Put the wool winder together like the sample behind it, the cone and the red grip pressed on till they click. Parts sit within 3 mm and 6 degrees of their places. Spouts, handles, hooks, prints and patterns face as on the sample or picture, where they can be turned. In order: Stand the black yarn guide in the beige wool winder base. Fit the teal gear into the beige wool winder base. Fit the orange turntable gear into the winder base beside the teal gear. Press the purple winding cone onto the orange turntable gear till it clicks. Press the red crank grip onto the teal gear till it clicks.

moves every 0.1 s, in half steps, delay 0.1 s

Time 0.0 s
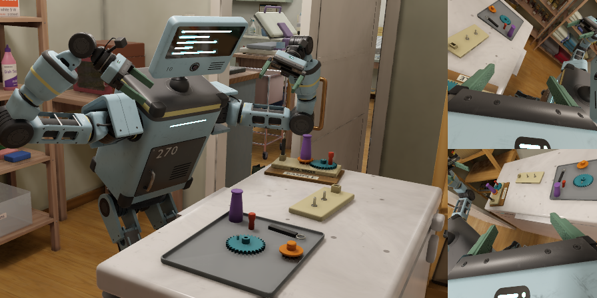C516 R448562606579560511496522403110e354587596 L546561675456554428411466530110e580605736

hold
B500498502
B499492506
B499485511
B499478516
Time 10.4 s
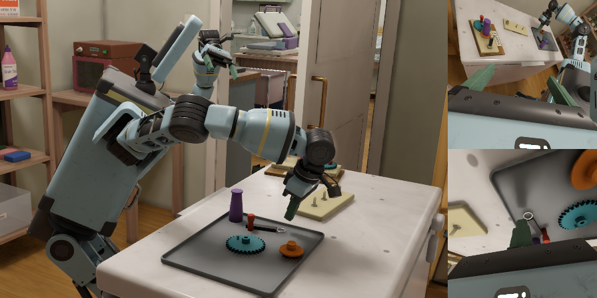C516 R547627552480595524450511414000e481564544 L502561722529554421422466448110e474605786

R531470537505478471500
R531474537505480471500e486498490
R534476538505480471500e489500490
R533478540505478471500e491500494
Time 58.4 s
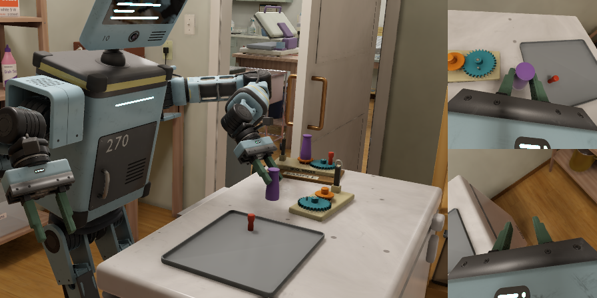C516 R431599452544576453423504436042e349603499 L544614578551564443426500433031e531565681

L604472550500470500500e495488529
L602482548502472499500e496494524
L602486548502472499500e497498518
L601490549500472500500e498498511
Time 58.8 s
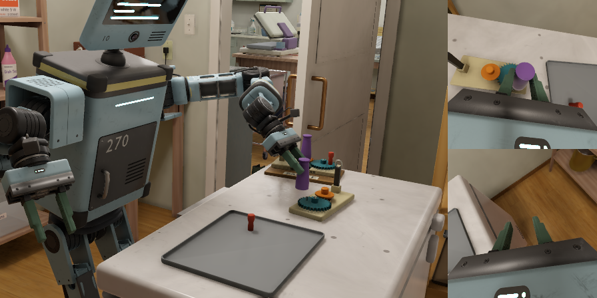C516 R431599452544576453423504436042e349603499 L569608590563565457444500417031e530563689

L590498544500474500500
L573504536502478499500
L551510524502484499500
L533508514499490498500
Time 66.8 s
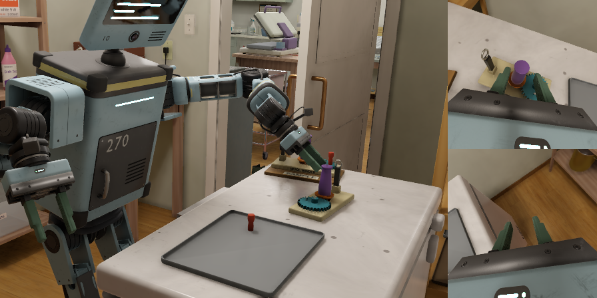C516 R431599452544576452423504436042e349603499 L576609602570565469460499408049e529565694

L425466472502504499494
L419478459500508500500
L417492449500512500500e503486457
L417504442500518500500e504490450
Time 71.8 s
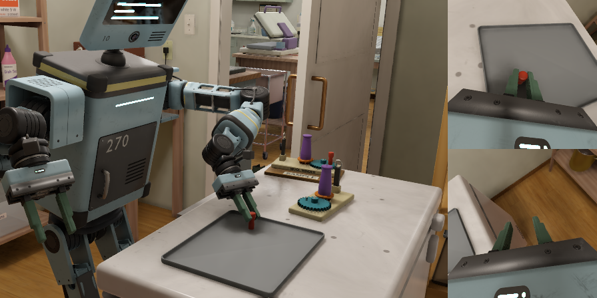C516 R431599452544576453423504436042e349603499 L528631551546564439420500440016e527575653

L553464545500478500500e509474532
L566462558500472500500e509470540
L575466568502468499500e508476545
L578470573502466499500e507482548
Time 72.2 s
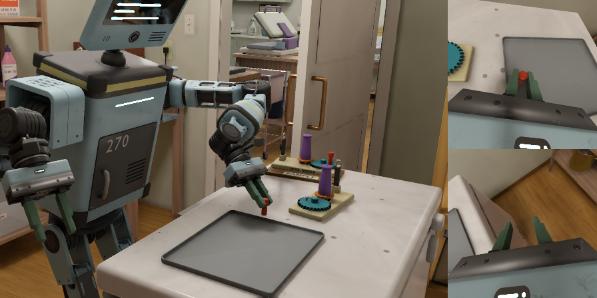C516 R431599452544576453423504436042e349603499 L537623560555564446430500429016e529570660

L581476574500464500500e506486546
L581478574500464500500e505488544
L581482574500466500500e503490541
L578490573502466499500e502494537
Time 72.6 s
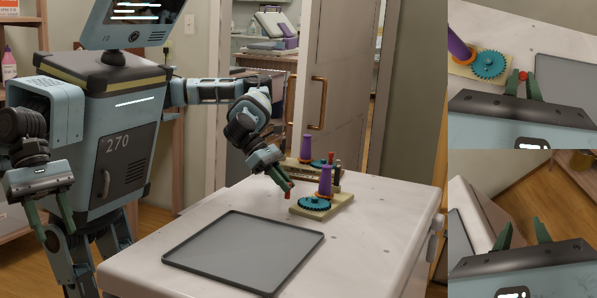C516 R431599452544576453423504436042e349603499 L556617578568564464453500412016e530566672

L569500567502470499500e502500529
L556506554500474500500e501504521
L539510539500482500500
L525510524500488500500
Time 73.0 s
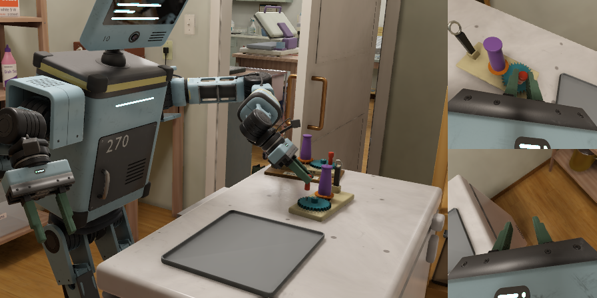C516 R431599452544576453423504436042e349603499 L570616592574564479473500404016e531567678

L512508511
hold
hold
hold
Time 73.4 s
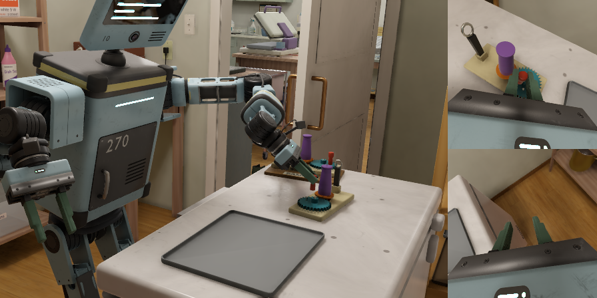C516 R431599452544576453423504436042e349603499 L572618594574564482476500403016e531567678

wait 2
L496504498
L491508494503500501500
L489512490504498502500
L488514489504498502500
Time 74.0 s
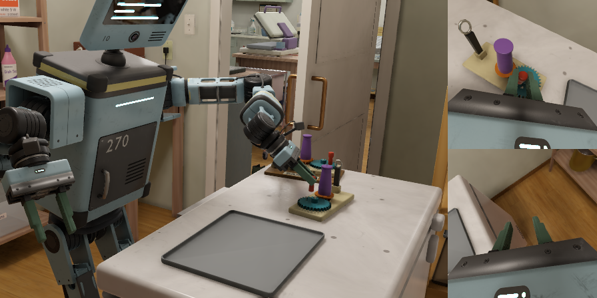C516 R431599452544576453423504436042e349603499 L571619593574565483476501403016e531568677

L488518489502500503500
L490518492
L495518496501500502500
L497516499
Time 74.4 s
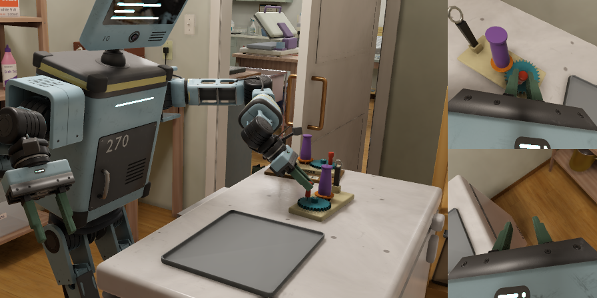C516 R431599452544576453423504436042e349603499 L569622591573566484477502403016e531569674

L497518499
L500524500
L500526500
L500528500
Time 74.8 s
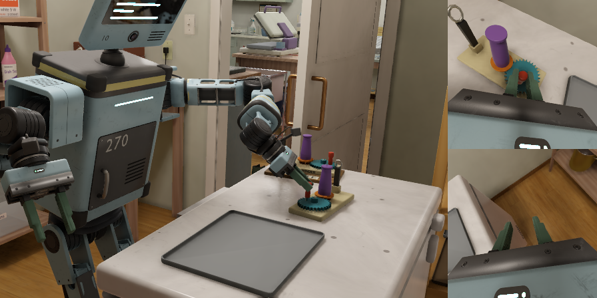C516 R431599452544576453423504436042e349603499 L569622591574565484477502403016e531570673

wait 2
L500526500
L500522500
L500514500
L500508500
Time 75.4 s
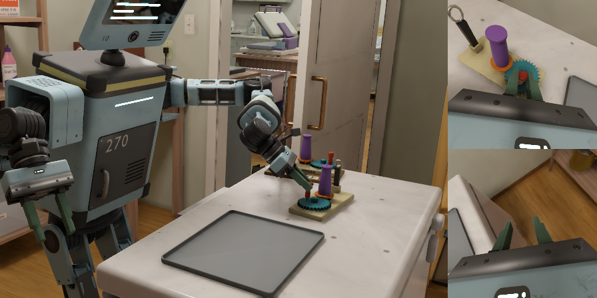C516 R431599452544576453423504436042e349603499 L569622591574565484477502403016e531570673

L498502501
L498496501
hold
hold
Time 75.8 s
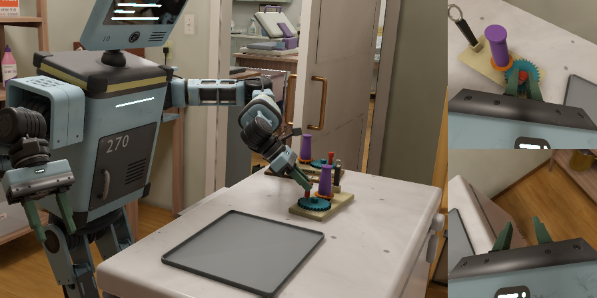C516 R431599452544576452423504436042e349603499 L569622591573567484477503403016e531569674

L501504502
L501510502
L500514500
L498512501
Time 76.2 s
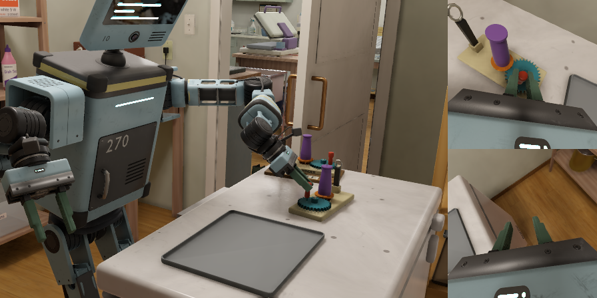C516 R431599452544576452423504436042e349603499 L569623591573567484477502403016e531570674

L498512501e499498498
L500508500
hold
L499504498
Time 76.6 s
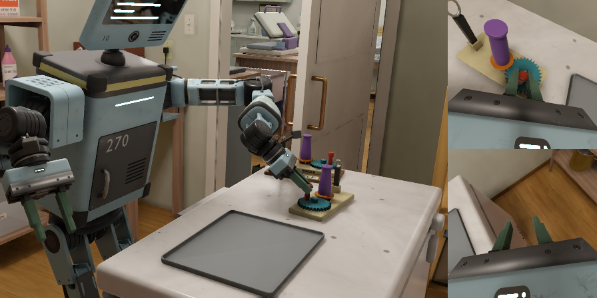C516 R431599452544576452423504436042e349602499 L569624591573566484477502403016e531570673

hold
hold
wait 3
L498502501
hold
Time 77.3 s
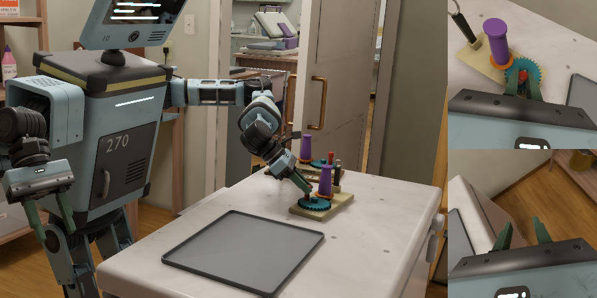C516 R431599452544576453423504436042e349602499 L569625591573567484477503403016e531570673

L500502500
hold
hold
hold
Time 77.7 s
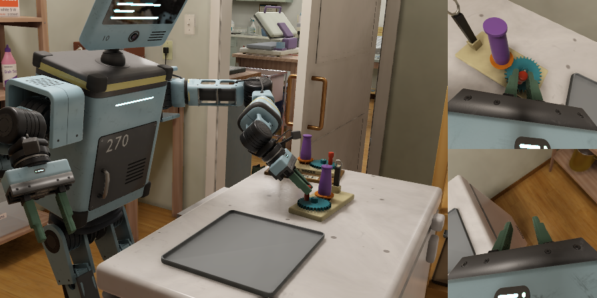C516 R431599452544576453423504436042e349602499 L568625591573567484477503403016e531570673

L499502498
L498502494
L497502488
L496502483
L498502482
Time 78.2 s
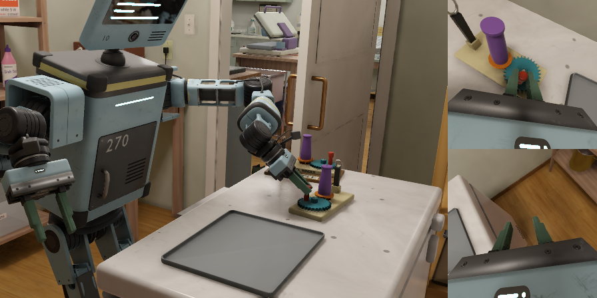C516 R431599452544576452423504436042e349602499 L568625590573567484477503403016e531570672

L501502483
L505504482
L508504483
L509504485
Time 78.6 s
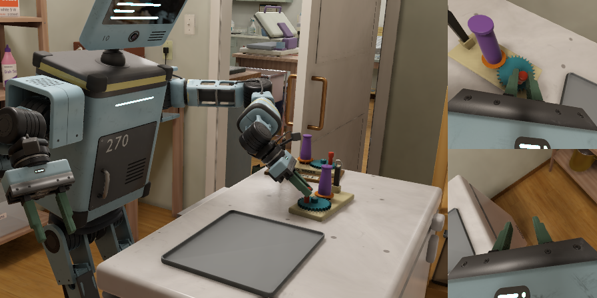C516 R431599452544576453423504436042e349602499 L568625586573566484477503403016e530571668

L510504486
L509508492
L507512496
L503520498499500503500
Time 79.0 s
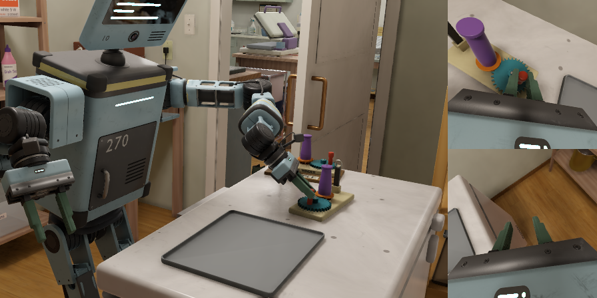C516 R431599452544576453423504436042e349602499 L570625584573566484477503403016e530571666

L502528499502500506500
L502538499
L502546499503500508500
L503550501502500511500
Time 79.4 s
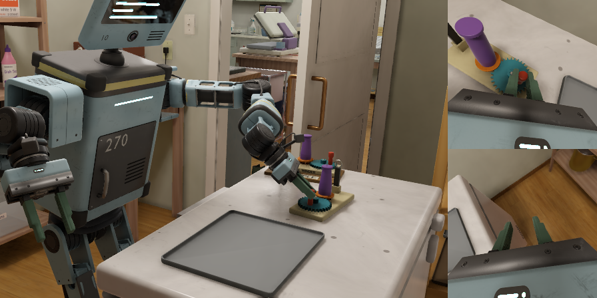C516 R431599452544576452423504436042e349602499 L570625583574566484477503403016e530572665

L503552501
L503552501
hold
hold
L503544501
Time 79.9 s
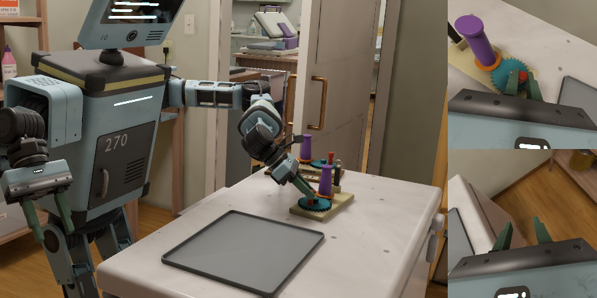C516 R430599452544576453423504436042e349603499 L570625583574566484478502403017e530572665

L503538501504502509500
L503526501502502506500
L503512501502502503500
L503502501e500490500
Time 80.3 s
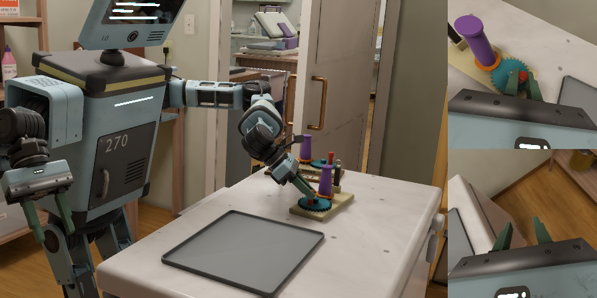C516 R431599452544576453423504436042e349603499 L570625583574566484477502403017e530572666

L503494501501500502500e499486498
L503490501
L503488501
hold
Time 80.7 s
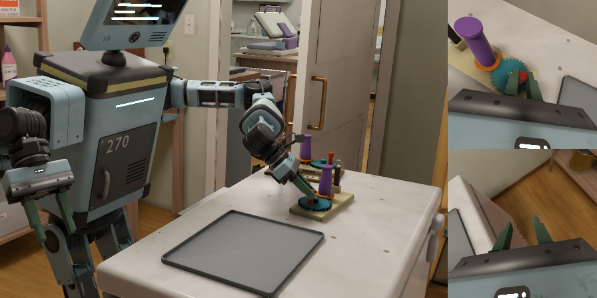C516 R431598452544576452423505436042e349603499 L570624583573567484477502403017e530570666

hold
hold
L503508501
L503512501
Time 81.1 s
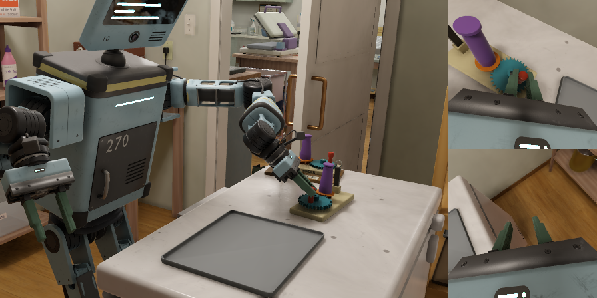C516 R431598452544576452423505436042e349603499 L570623583573566484477502403017e530570666

L503514498
L503512498
hold
hold
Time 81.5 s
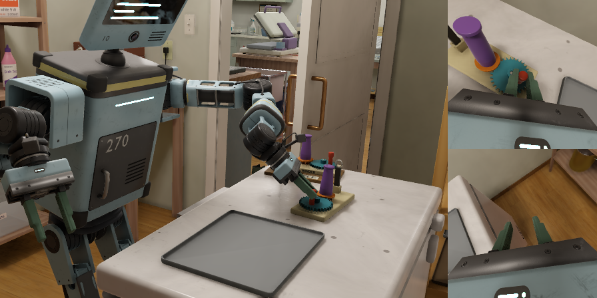C516 R431598452544576452423505436042e349603499 L571625583573566484477502403017e530571665

hold
L502506499501498502500
L502504499501494502500
L502504499500490500500
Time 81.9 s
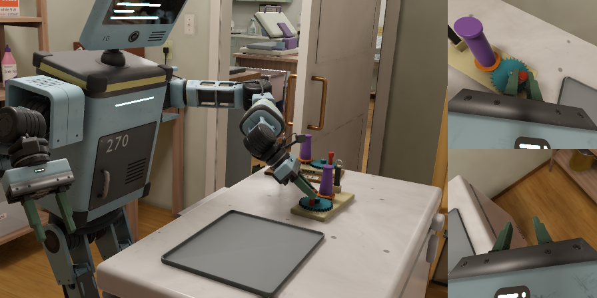C516 R431599452544576452423504436042e349603499 L571625583573566486479502402017e530571664

L502504499500488500500
L502504499501488502500
L502504499501488502500
L502504499501490502500
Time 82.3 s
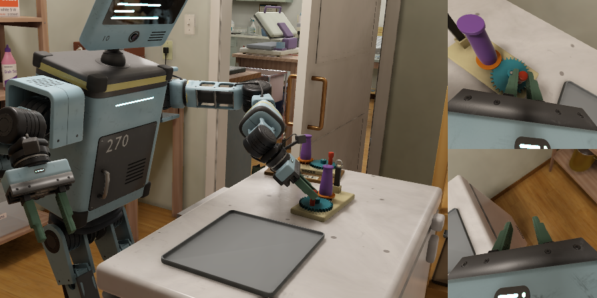C516 R431599452544576452423504436042e349603499 L571625583575566492488502401017e529572661

L502504499500492500500
hold
hold
hold
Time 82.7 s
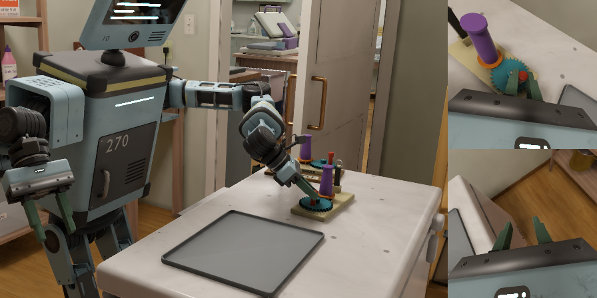C516 R431599452544576452423504436042e349603499 L572625583575566495491502400017e529572659

L499504498501500502520
hold
hold
L501498502
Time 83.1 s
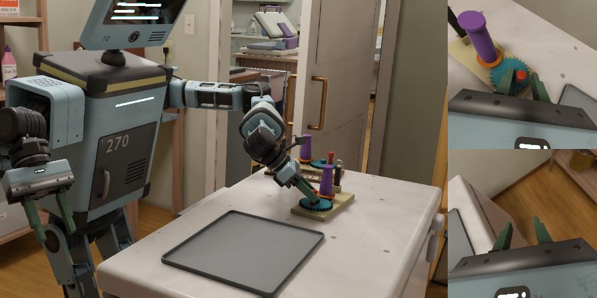C516 R431599452544576453423504436042e349603499 L571626582575566495491503400037e529572659

L498496501
L496490500
L487480501
L476466504
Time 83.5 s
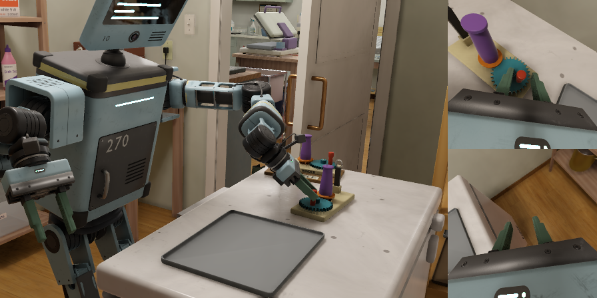C516 R431599452544576452423504436042e349603499 L571624583575566495491503400037e529572659

L462452503
L446442504
L437440505e496460500
L437446505500500500500
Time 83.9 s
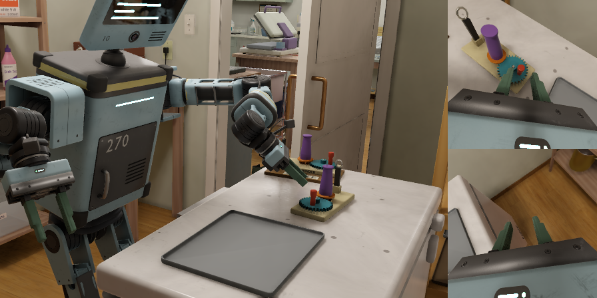C516 R431599452544576453423504436042e349603499 L559611583575567495491502400037e529564661

L446456504
L462470503
L479482501
hold
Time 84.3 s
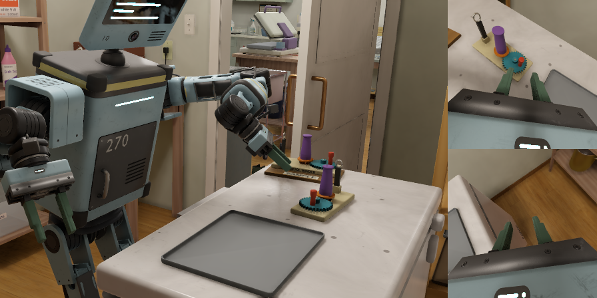C516 R431599452544576453423504436042e349602499 L551605584575566495491502400037e528560660

hold
hold
hold
hold
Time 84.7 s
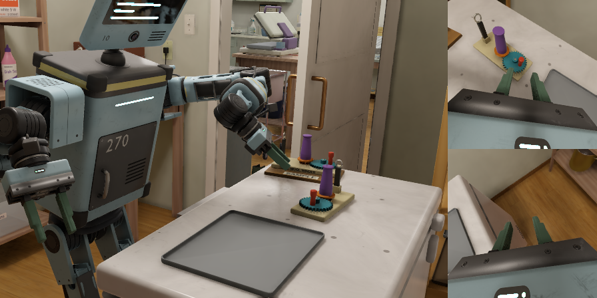C516 R431599452544576453423504436042e349602499 L550604584574567495491502400037e528560660

hold
hold
hold
hold
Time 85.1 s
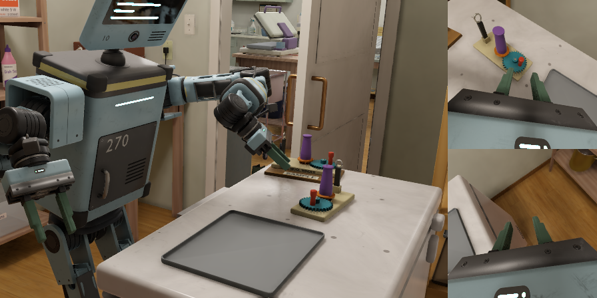C516 R431599452544576453423504436042e349602499 L550604584574567495491502400037e528560660

done
